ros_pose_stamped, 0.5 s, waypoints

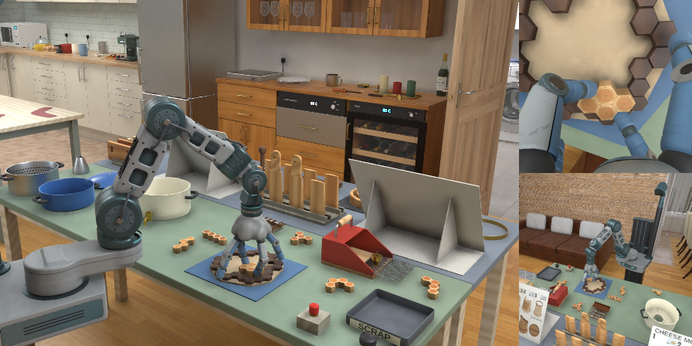R 562 -122 42, 0 1 -100, 0 -100 -1, 37, tips 0 -27 158, 102 0 153, 0 29 157, -102 0 153. Base. Camera -206 -1278 765, 54 78 -31, 82 -57 0
pose: {position: {x: 0.5623, y: -0.1225, z: 0.0422}, orientation: {x: -1.000, y: 0.002, z: 0.001, w: 0.003}}
gripper: {position: 0.0367}
thumb: {thumb_x: 0.0000, thumb_y: -0.0266, thumb_z: 0.1577}
index: {index_x: 0.1019, index_y: 0.0000, index_z: 0.1532}
middle: {middle_x: 0.0000, middle_y: 0.0290, middle_z: 0.1574}
ring: {ring_x: -0.1019, ring_y: 0.0000, ring_z: 0.1532}
base: {forward: 0.0000, left: 0.0000, turn_left: 0.000}

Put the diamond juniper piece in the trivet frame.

pose: {position: {x: 0.5623, y: -0.1230, z: 0.0390}, orientation: {x: -1.000, y: 0.002, z: 0.001, w: 0.002}}
gripper: {position: 0.0383}
thumb: {thumb_x: 0.0000, thumb_y: -0.0282, thumb_z: 0.1577}
index: {index_x: 0.1020, index_y: 0.0000, index_z: 0.1531}
middle: {middle_x: 0.0000, middle_y: 0.0306, middle_z: 0.1575}
ring: {ring_x: -0.1020, ring_y: 0.0000, ring_z: 0.1531}
